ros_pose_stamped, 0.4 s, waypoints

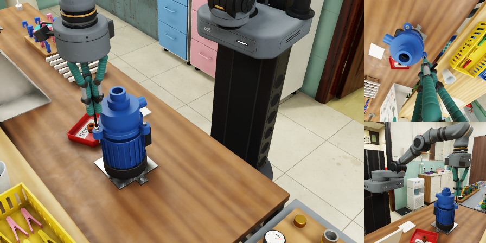R 677 68 222, 1 0 -100, 40 92 0, 4. Base. Camera 1048 639 732, -58 -50 -64, -66 75 1
pose: {position: {x: 0.6773, y: 0.0679, z: 0.2223}, orientation: {x: 0.203, y: 0.979, z: 0.000, w: 0.007}}
gripper: {position: 0.0039}
base: {forward: 0.0000, left: 0.0000, turn_left: 0.000}

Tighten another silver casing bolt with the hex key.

pose: {position: {x: 0.6775, y: 0.0670, z: 0.2252}, orientation: {x: 0.201, y: 0.979, z: 0.000, w: 0.005}}
gripper: {position: 0.0000}
base: {forward: -0.0001, left: -0.0004, turn_left: 0.000}
